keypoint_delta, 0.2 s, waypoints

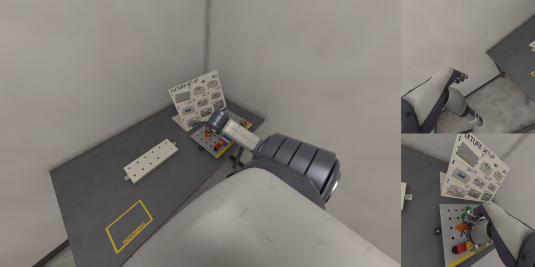R 43 568 484, 0 100 1, -10 -1 99, 6, tips 15 35 125, 24 56 126, 6 56 125, -10 43 55, -22 42 51. L -561 236 -238, 0 100 0, 71 0 -71, 96, tips 15 12 123, 21 -106 124, 4 -106 125, -13 -107 122, -28 -104 102. Base. Head -45 50. Camera 720, 0 77 64, 100 0 0

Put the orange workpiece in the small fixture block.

R554498525494501506508501494t502512496i498493498m500493497r500500500l501499501 L500500500 B500500500 E501500
